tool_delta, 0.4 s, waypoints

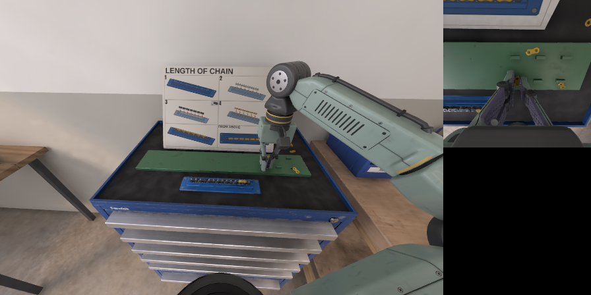R 144 322 344, -1 100 -1, 100 0 -6, 10. Base. Head -1 37. Camera 353, 0 60 80, 100 0 0

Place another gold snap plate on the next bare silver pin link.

R499498492500500497490 B500500500
